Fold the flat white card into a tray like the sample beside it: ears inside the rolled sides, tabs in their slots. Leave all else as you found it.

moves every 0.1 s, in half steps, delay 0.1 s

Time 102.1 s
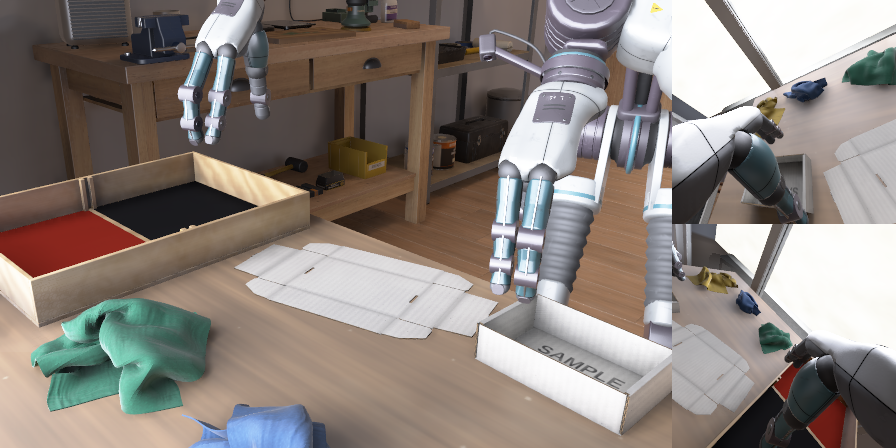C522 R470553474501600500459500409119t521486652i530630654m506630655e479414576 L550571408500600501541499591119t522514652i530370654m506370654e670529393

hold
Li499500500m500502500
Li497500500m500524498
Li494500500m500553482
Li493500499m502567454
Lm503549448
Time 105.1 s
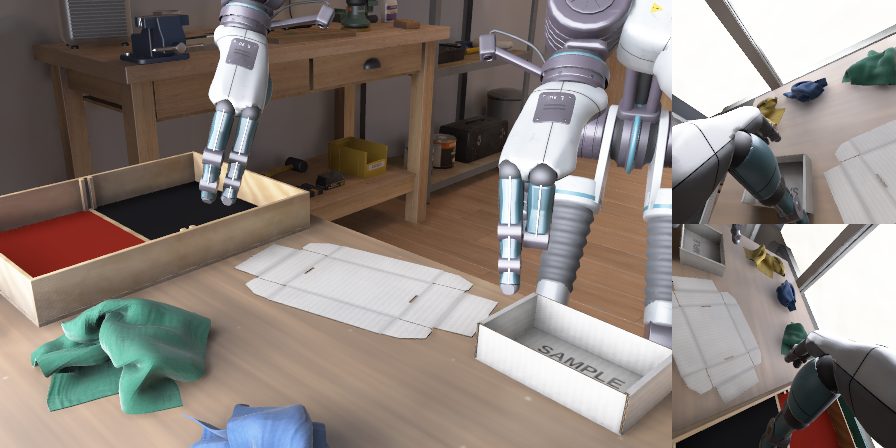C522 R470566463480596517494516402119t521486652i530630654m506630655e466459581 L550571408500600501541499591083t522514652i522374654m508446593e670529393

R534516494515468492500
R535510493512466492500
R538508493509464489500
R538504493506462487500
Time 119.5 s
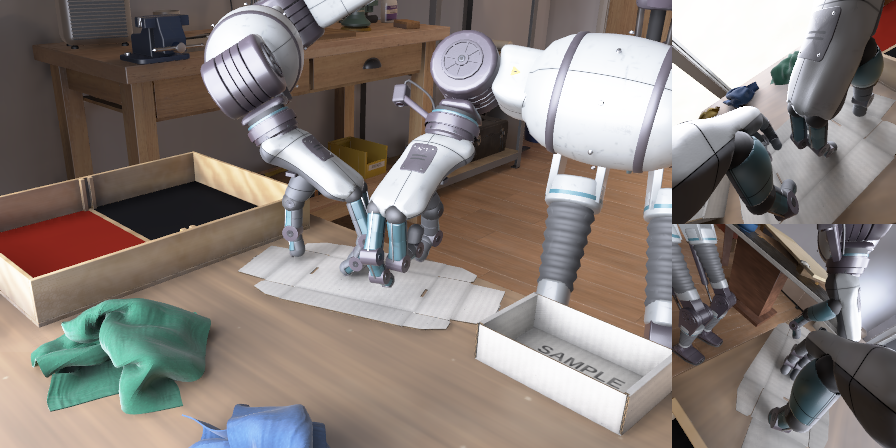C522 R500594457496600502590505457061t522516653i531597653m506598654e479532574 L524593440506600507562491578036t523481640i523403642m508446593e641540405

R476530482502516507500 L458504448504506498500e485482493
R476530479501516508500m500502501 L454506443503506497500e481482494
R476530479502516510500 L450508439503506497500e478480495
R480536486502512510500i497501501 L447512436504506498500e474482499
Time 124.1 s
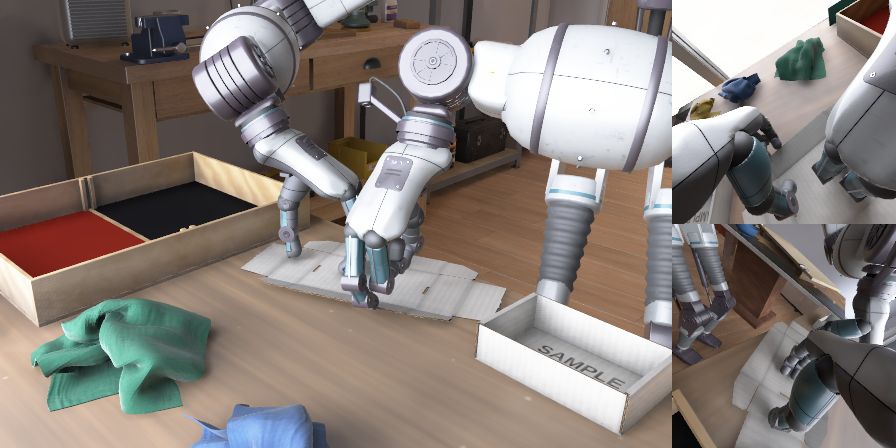C522 R499594457498600500591502459062t522516653i530597655m505600655e479532574 L518592431514597521554474580037t523481641i522400643m508446593e636537405

L498484506532502478500i501507498
Ri502512500 L494488495528502482500i501509498
L485494477522500487500i501510499
Rm501500500 L480506465513500490500i501509499
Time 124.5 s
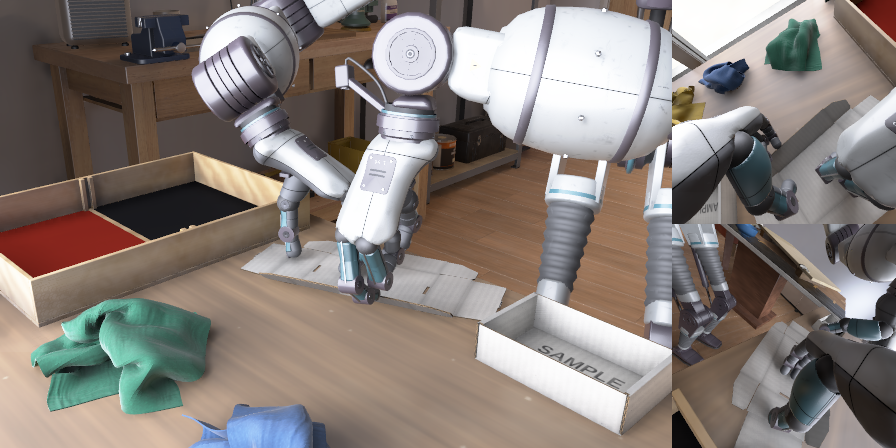C522 R499594457498600501591502459062t522516653i530598655m505600655e479532574 L518588431527588540549452573036t523481641i523402642m508446593e631535406

Ri502512501 L480516462507500495500
Rm501499500 L486530473500500500500i500498500
Ri501512501 L496538489496500502500i499495501
L503530508495500503500e510510501
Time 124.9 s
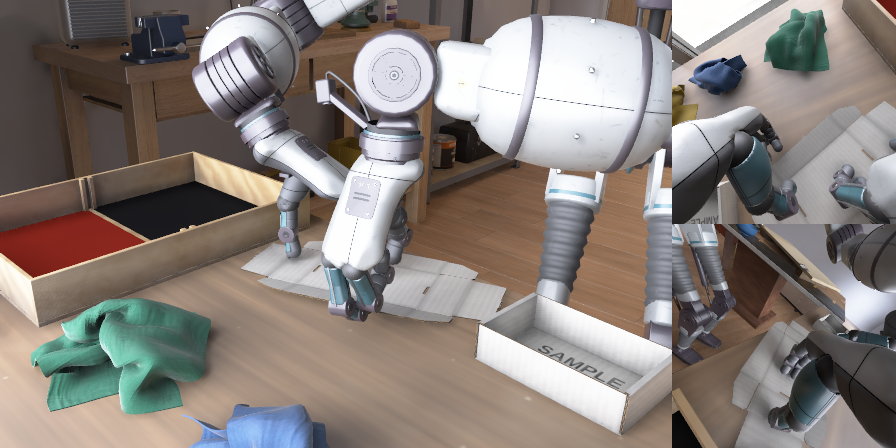C522 R499594457498600500591502459062t522517653i530598654m506601654e479532574 L516591425529585544548448571034t523481640i523407641m508446593e627534407

Ri501513501m500498500 L509514521e513506498
L508498525i500499500
L509490526
L509484526
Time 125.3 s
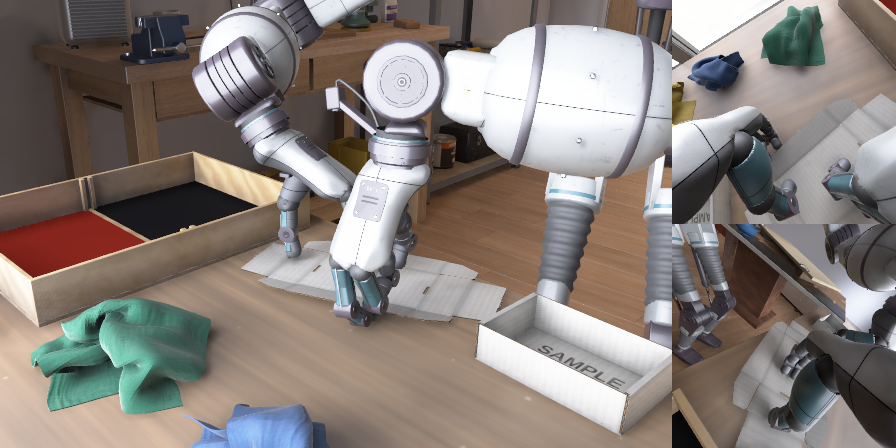C522 R499594458498600501591502459062t522517653i530598654m506599654e479532574 L517593429528587541548450572037t523481641i523401642m508446593e630536407

Ri502514501 L511484530
L511486533i500504500
L513494534499500502500
L513506534496500502500i501505500
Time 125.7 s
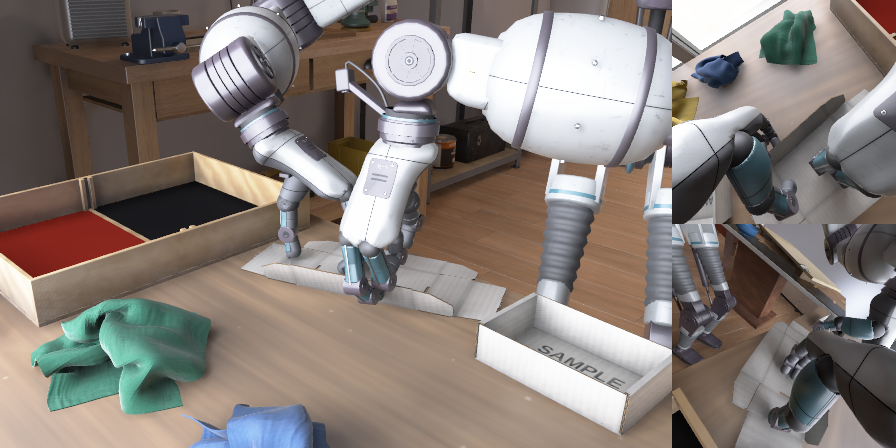C522 R499594458498600501591502459062t522517653i530598654m506599654e479532574 L520589435528587541548450572037t523481641i522400642m508446593e631537407

L514512533496502502500i501505500
Ri501515501m499499501 L512518529496502502500
L509522523496500502500e509510502
L506514521495500503500i500505500e507506498
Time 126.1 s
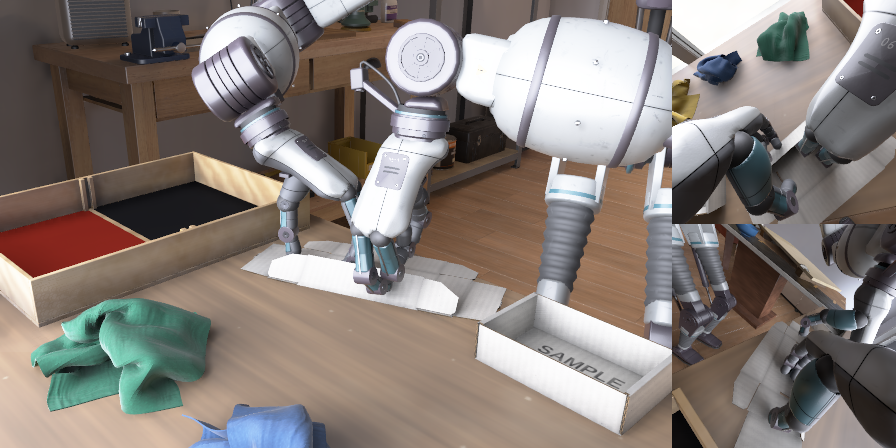C522 R499594458498600501591502459062t522517653i530598654m506599654e479532574 L523591442525589537550455574037t523481641i523402642m508446593e633539408

L507502519493502505500e507502498
R500532506 L507494519493502505500i501508500
R499512507503500508500i502516501m499500500 L507488519490500505500
R498502506503500505500 L509492523486500507500i501507499
